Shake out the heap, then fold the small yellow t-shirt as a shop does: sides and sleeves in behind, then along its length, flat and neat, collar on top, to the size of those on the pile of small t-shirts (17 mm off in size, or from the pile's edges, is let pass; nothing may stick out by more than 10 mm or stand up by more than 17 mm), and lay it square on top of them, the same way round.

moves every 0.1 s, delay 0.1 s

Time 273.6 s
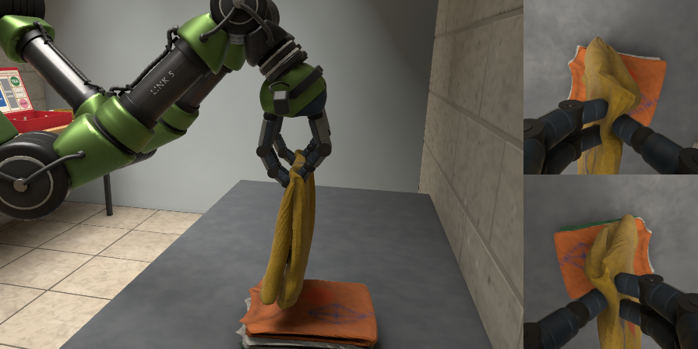C515 R512540405504600503401504515004t500490644i512511646m488511646e424537391 L515540435503600497600497495002t500509643i512490645m488490646e432539461

hold
hold
hold
R499498500
hold
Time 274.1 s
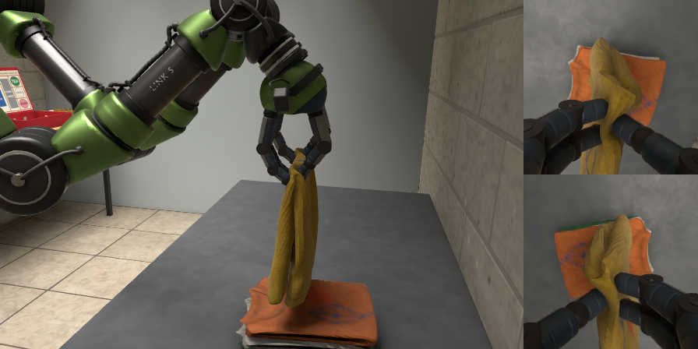C515 R512540405504600503401504515004t500490644i512511646m488511646e424536391 L516540435503600497600497495002t500509643i512490645m488490646e431537461

hold
hold
hold
hold
hold
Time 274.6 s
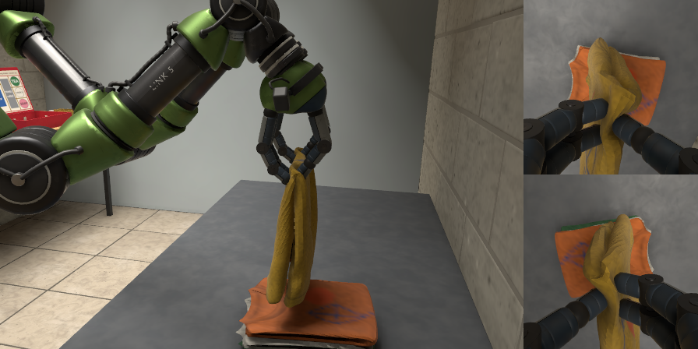C515 R512540405504600503401504515004t500490644i512511646m488511646e424535391 L516540435503600497600497495002t500509643i512490645m488490646e431537461

hold
hold
hold
hold
hold
B500501500
